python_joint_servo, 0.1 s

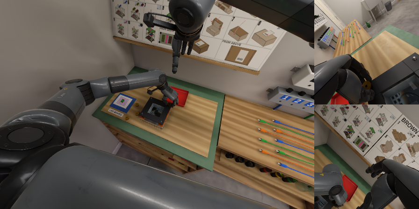R joints 96 44 -62 101 -111 94 -105, 503 51 453, 0 0 -100, 100 0 0, 96, tips 17 -13 122, 29 106 123, 6 107 125, -18 107 121. L joints 49 43 -62 90 93 -57 -53, 538 59 102, -1 1 -100, 9 100 1, 18, tips 16 -28 123, 25 -61 124, 6 -64 124, -13 -40 61. Torso joints 769. Base. Head 16 56. Camera 119 22 712, 54 15 -83, 28 -96 0
right.servo_j([1.669, 0.763, -1.076, 1.756, -1.937, 1.634, -1.841])
right.gripper.move(0.096)
right.move_thumb(0.017, -0.013, 0.122)
right.move_index(0.029, 0.106, 0.123)
right.move_middle(0.006, 0.107, 0.125)
right.move_ring(-0.018, 0.107, 0.121)
left.servo_j([0.848, 0.757, -1.078, 1.568, 1.620, -1.001, -0.933])
left.gripper.move(0.018)
left.move_thumb(0.016, -0.028, 0.123)
left.move_index(0.025, -0.061, 0.124)
left.move_middle(0.006, -0.064, 0.124)
left.move_ring(-0.013, -0.040, 0.061)
torso.move(0.769)
base.move(0.000, 0.000, 0.000)
head.move(0.279, 0.977)

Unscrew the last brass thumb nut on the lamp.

left.servo_j([0.770, 0.838, -1.117, 1.742, 1.294, -0.787, -0.368])
left.gripper.move(0.004)
left.move_thumb(0.019, -0.045, 0.119)
left.move_index(0.025, -0.056, 0.122)
left.move_middle(0.006, -0.057, 0.121)
left.move_ring(-0.013, -0.040, 0.059)
base.move(0.000, 0.000, -0.001)
